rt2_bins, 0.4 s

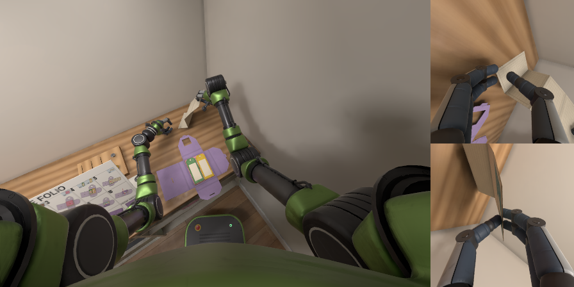R 766 45 1041, 61 56 -56, 9 65 75, 0, tips 0 -8 144, 12 5 146, -12 5 146. L 709 257 880, 65 -35 -68, 60 -32 73, 14, tips 0 16 145, 12 -15 147, -12 -15 147. Base. Camera 104 -2 1607, 53 -3 -85, -6 -100 0

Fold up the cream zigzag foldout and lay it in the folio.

0 138 89 172 141 125 117 255 128 128 128 128 128 128 128 128 128 128 128 128 128 128 128 226 128 128 128 128 128 128 128 128 128 128 128 128
